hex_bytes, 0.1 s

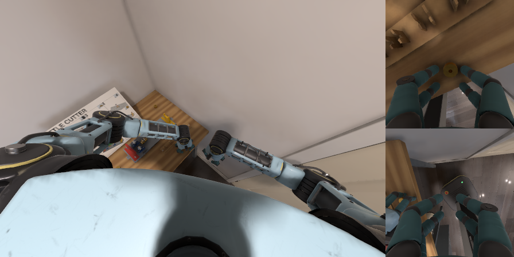R 103 673 171, 0 100 0, 68 0 -73, 22, tips 19 -19 131, 19 19 131, -19 19 131, -19 -19 131. L -48 787 255, 0 100 0, 95 0 32, 38, tips 18 27 131, 19 -27 131, -19 -27 131, -19 27 131. Base. Camera 804, 0 89 45, 100 0 0

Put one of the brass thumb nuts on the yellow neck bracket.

800800800800800800CCB800800800800800800800800800800800800800800800800800800B958007BF8018008428018008328018007BF801800800800
